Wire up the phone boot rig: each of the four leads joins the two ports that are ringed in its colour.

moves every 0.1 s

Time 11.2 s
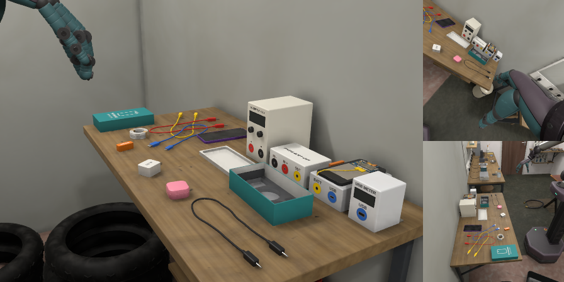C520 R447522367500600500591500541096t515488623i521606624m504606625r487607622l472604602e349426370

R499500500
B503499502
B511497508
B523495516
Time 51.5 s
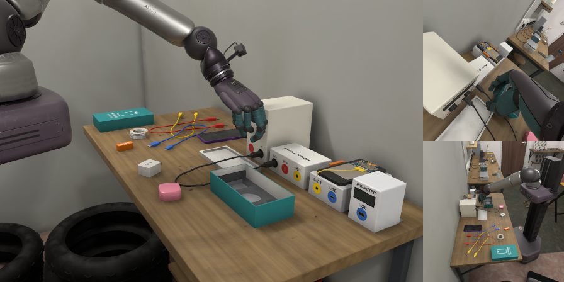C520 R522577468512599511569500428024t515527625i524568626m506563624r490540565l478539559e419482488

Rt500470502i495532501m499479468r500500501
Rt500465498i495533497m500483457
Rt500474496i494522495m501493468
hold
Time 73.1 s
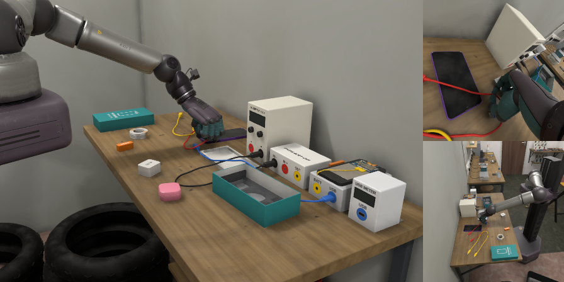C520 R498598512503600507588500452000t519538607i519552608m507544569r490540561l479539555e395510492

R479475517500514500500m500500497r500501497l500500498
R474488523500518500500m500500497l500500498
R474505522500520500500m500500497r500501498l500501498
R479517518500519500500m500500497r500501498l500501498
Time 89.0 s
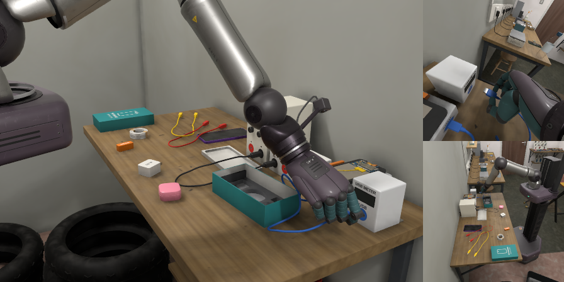C520 R557595402531594513547497412004t518533607i518560609m506545563r490542556l478542551e479483454

R510507507493494511500
R512506508492494512500
R511505507493496511500
R510505506495497508500
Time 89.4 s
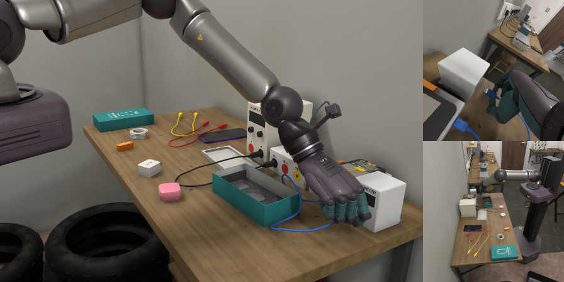C520 R560598404517598507554496416004t518533607i518560609m506545563r490542556l478542551e474502467

R509503505
R508502504499500501500
R507500503500503500500
R506500504500506500500
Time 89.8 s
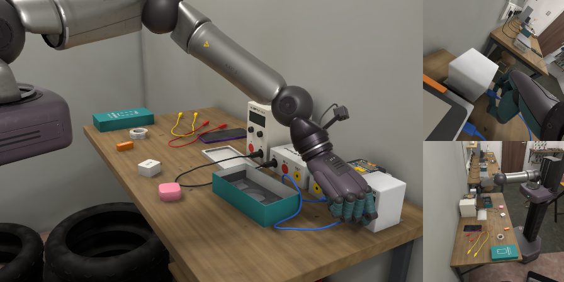C520 R563599406514599504554496416004t518533607i518560609m506545563r490542556l478542551e473508469

R506499504500509500500
R505499505500511500500
R504499504500509499500
hold
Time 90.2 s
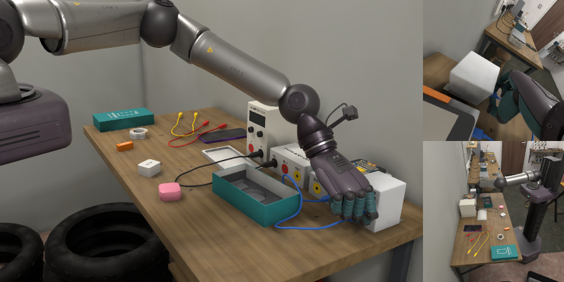C520 R565599407514599503544496410004t517534607i518561609m506545563r490542556l478542551e472516470

hold
Rt505526481i506472477r500501500
hold
hold
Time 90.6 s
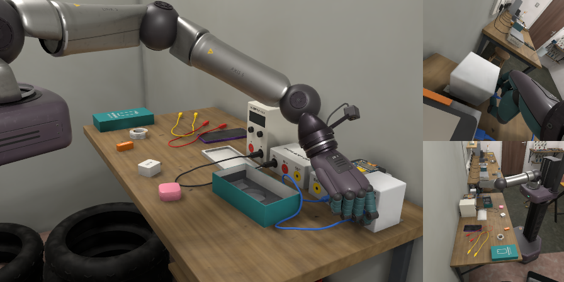C520 R565599407514599502542496410004t516534607i518561609m506545563r490543556l478542551e471516470

hold
R500499501500503500500
R499499501500505500500
R501499502
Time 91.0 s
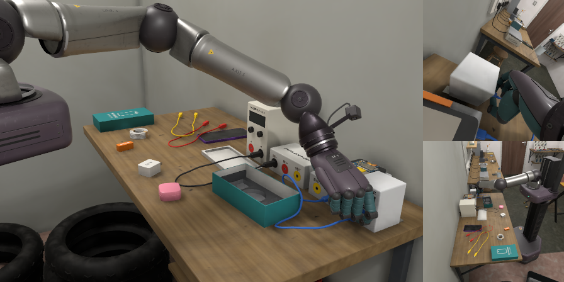C520 R565599407514599501539496408004t516534607i519561609m506545563r490543556l478542551e471518471

R504499503501502500500e499508500
R507499505e500507499
R509499506e501506498
Re502502498
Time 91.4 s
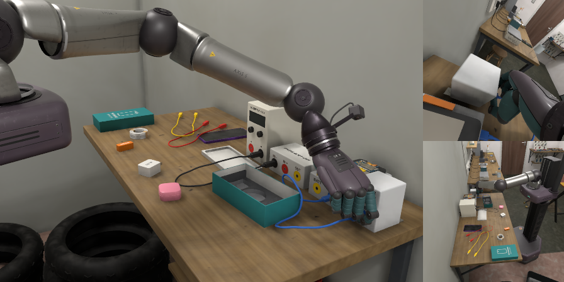C520 R566599408514599502537496407004t515534606i518561609m506545563r490543556l478542551e471520470

hold
hold
hold
hold
R501499502t504514492i503483490
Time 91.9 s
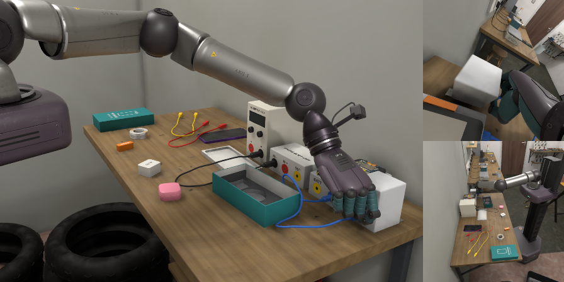C520 R566599408514599502537496407004t514534606i518561609m506545563r490543556l478542551e472520470

R500499500t500499500i500499500
R499500500t500498500i500502500
R498500500t500496500i500505500
R493501497502498495500t501494501i500506499m500499503r500499502l500499501
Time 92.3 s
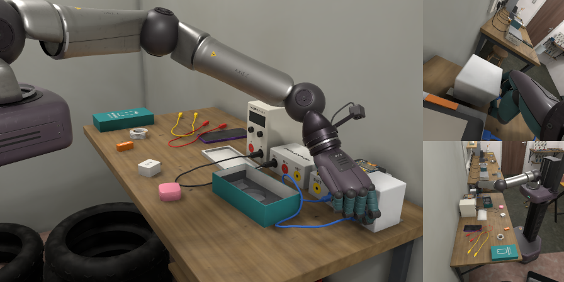C520 R566599408515599502538496408009t514531606i518564609m506545563r490543556l478542551e471520470

R486501493504496491500t502496500i500504498m500499507r500500504l501497503
R481502490505496488500i500501499m500498507r500499503l500499504
R481502490504496489500t502500499m500500506r500498506l500499503
R487501492503497493500i500499500m500500505l500499506
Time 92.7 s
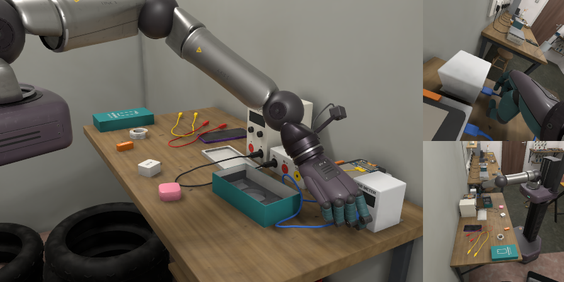C520 R561600406527596509542497409012t516528606i518567608m506543571r490541562l478540555e471510471

Rt501500500r500500504
Rr500500502
Rm500500501r500500502
hold
Rt501505500i500495500
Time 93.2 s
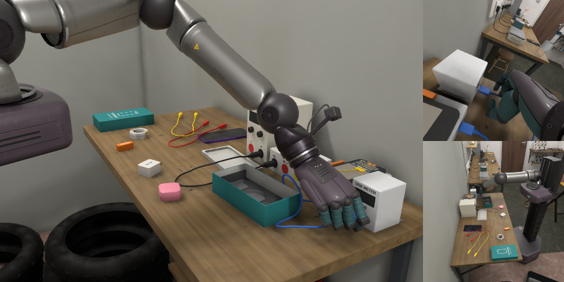C520 R561600405528595510543497410012t517528606i518566608m506543574r490540565l478539559e472506469

R499500499500501499500
Ri500495500l501500500
Rt500502500i501495500
R500499500i501495500
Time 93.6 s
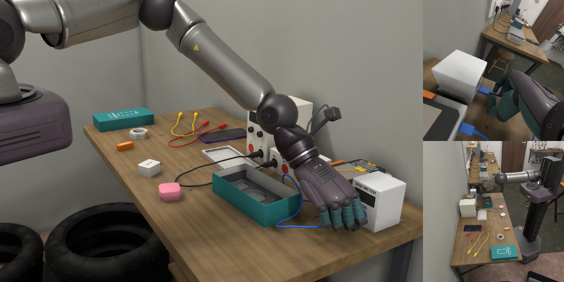C520 R561600405529595510542496410004t518533606i518561608m506543574r490540566l479539559e472506470

R501499501t500501500i501495500
R503499502t500502500i500495500
R504499503t500503500i500495500
R505500504t500503500i500494499
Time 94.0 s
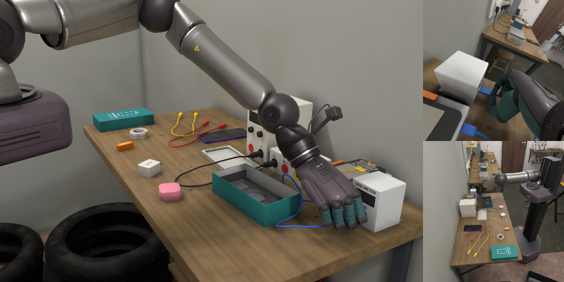C520 R561599405529595510542496409000t518535606i519555609m506543574r490540566l479539559e471507470

R505500504t500503500i501494499
R505499504t500503500i501494498
R507499506t500503500
R508499507t500504500i501495498
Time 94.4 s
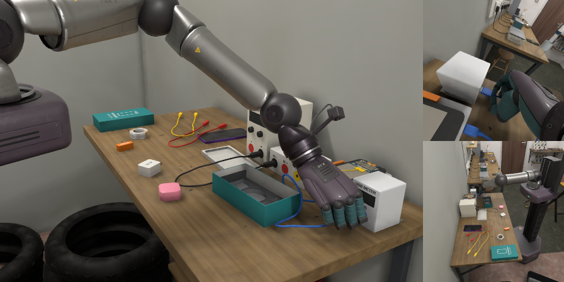C520 R562600406529595509542496409000t517537607i519553609m506543574r490540566l479539559e471509470

R510499508t501505500
R511498509
R511499509t502505497i501494496
R511498510t504516489i504483487m500500498r500500498l500501498
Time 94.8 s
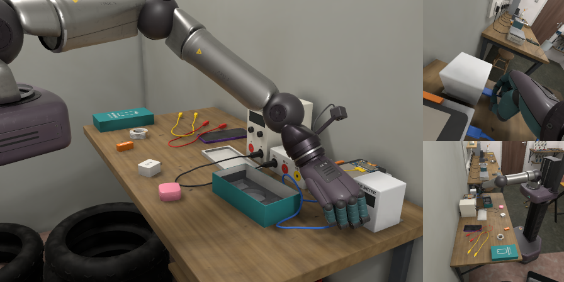C520 R563600406528595509541497409000t516540607i519553609m506543574r490540566l479539559e471511471

Rt506524480i506475478m500500497r500500497l500500497
R511498510t507526478i507473476m500500497l501500497
Rt506524481i506475479m500500497r500500497l501501497
Rm500500497r500500497l501501498
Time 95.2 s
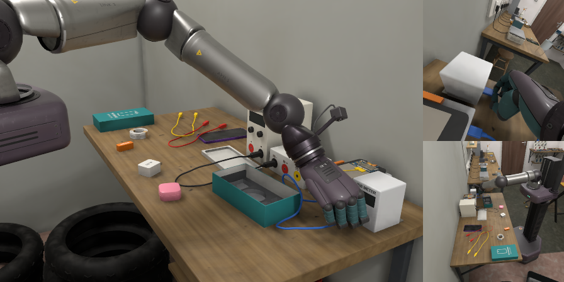C520 R563600407529595509541497409000t516543605i519551607m506543571r490540562l479539556e471512471

Rm500500497l500500498
R510497509r500500498l500500498
R504498504t505515489i504483487m500500501r499500500l501500500
R498500499t503499498i501501497m500499503r500500503l500500503
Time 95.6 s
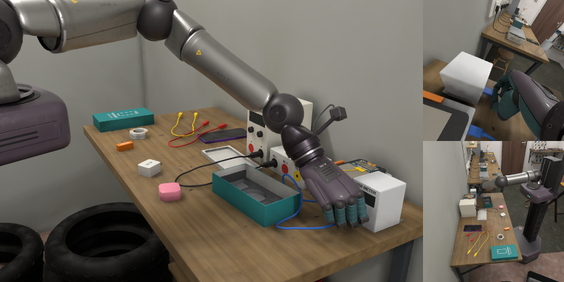C520 R563600407529595510541497409000t516544605i519552607m506543568r490540560l479540554e471511471

R497500498t501485502i498514500m500500505r500500504
R497499498t502482503i498517501m500501505
R494493496t501481504i497517502m500500502r500500502l500500502
R490486494t500492501i498511501m500500502r500500502
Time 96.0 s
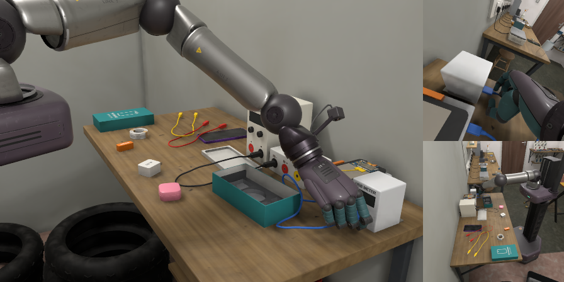C520 R563600407529595510543496410014t518527607i517567608m506543573r490540564l479539557e472508470

R484474493500498501500t500499499i500502500m500500501l500500502e496468499
R482466494500495501500i500497500r500500502e496451493
R484468496499489502500e504430473
R488476497499483503500e515412440
